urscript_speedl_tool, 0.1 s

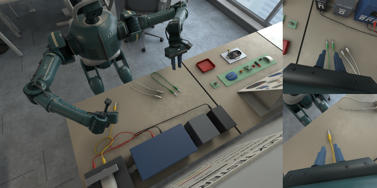R -169 727 293, 2 83 56, 100 0 -4, 27. L 197 630 535, 19 90 -38, -90 0 -44, 27. Base. Camera 813, 0 87 49, 100 0 0

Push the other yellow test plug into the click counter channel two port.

speedl(in_tool([0.006, 0.000, 0.103, 0.00, 0.00, 0.00]), a=5) # right
rq_move(193) # right
speedl(in_tool([0.000, 0.000, 0.000, 0.00, 0.00, 0.00]), a=5) # left
rq_move(193) # left
set_base([0.000, 0.000, 0.00])
